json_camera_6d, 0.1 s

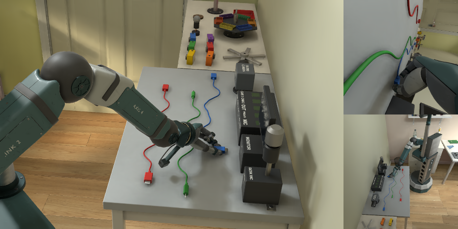R 133 98 1324, 80 50 34, -2 -53 85, 7, tips 15 31 124, 15 61 125, 6 44 67. Base. Camera 796, 3 -85 -53
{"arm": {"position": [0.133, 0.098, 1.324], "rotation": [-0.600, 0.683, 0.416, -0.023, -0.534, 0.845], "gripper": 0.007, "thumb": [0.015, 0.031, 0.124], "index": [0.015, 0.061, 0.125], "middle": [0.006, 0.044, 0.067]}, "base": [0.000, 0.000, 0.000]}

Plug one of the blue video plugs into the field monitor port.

{"arm": {"position": [0.133, 0.084, 1.307], "rotation": [-0.607, 0.677, 0.415, -0.014, -0.532, 0.847], "gripper": 0.000, "thumb": [0.017, 0.047, 0.119], "index": [0.017, 0.046, 0.120], "middle": [0.006, 0.044, 0.064]}, "base": [0.000, 0.000, 0.000]}
